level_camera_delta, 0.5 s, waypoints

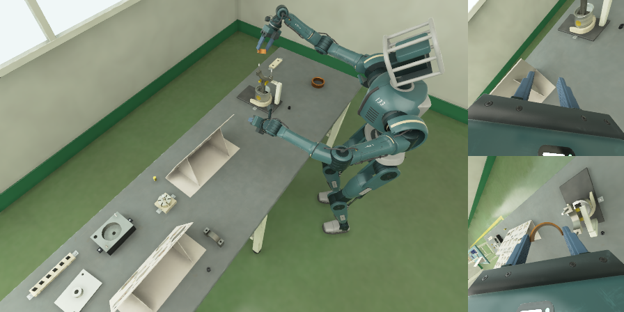R 151 1012 1488, -44 87 -23, 70 49 51, 65. L 92 1115 1020, -35 60 72, 84 54 -4, 46. Base. Camera 1409, -1 81 59, 100 1 0

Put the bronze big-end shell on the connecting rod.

R560554513448539484494 L500500500 B500500500
